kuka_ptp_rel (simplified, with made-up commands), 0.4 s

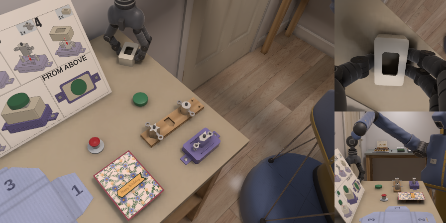R joints 132 29 -135 91 -68 36 -23, 838 -267 28, 0 0 -100, -98 21 0, 44, tips 0 -34 176, 15 33 178, -15 32 178. Torso joints 375. Base. Camera 745 438 665, -5 -59 -81, -100 0 6

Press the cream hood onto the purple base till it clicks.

PTP_REL {A1 2.31, A2 -0.75, A3 0.27, A4 -1.58, A5 -2.55, A6 2.71, A7 -2.00}
GRIP(28.6)
SET_thumb({thumb_x 0.0, thumb_y 1.3, thumb_z -0.4})
SET_index({index_x 0.0, index_y -0.9, index_z -0.5})
